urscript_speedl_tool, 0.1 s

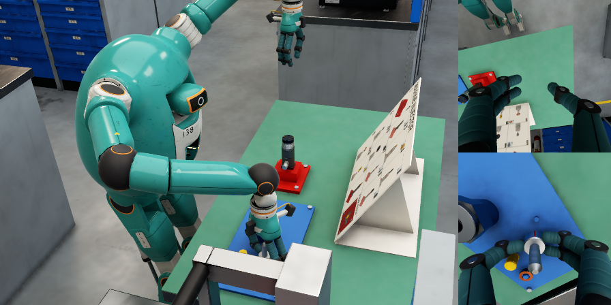R 21 931 923, 0 100 -1, 55 -1 -83, 24, tips 0 -23 129, 12 18 130, -12 20 130. L 145 694 1536, 0 100 -1, 57 1 82, 42, tips 0 30 146, 12 -29 147, -12 -30 147. Base. Camera 1849, -4 56 83, 100 7 0

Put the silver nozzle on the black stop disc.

speedl(in_tool([0.024, -0.030, -0.127, 0.01, -0.01, 0.09]), a=5) # right
rq_move(236) # right
set_thumb([0.000, 0.000, 0.000]) # right
set_index([0.000, 0.000, 0.000]) # right
set_middle([0.000, 0.000, 0.000]) # right
speedl(in_tool([0.000, 0.000, 0.000, 0.00, 0.00, 0.00]), a=5) # left
rq_move(170) # left
set_thumb([0.000, 0.000, 0.000]) # left
set_index([0.000, 0.000, 0.000]) # left
set_middle([0.000, 0.000, 0.000]) # left
set_base([0.000, 0.000, 0.00])
